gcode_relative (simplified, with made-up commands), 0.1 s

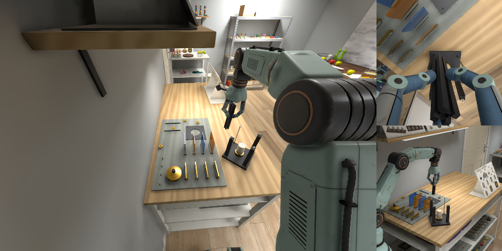R 546 -46 285, 1 1 -100, 30 -95 -1, 17, tips 0 -14 145, 17 9 146, -13 8 146. Base. Head -5 41. Camera 57 204 657, 75 -6 -66, -8 -100 0

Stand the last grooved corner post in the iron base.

G91 G1 X2.5 Y-17.4 Z1.0 A0.2 B0.4 C-8.4 S1.5
